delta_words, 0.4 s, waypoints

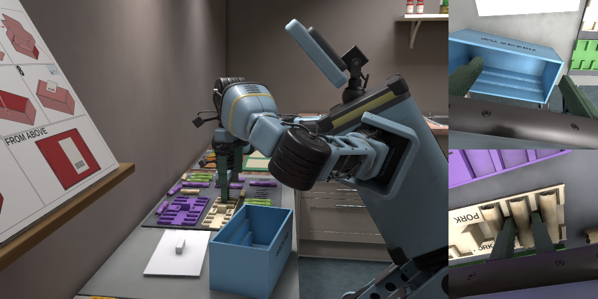R 3 491 1444, 0 100 0, 18 0 98, 25. L 17 289 1069, 0 100 1, 34 0 94, 110. Base. Camera 519, 0 21 98, 100 0 0

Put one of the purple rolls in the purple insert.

R up 39 L right 0 B500500500
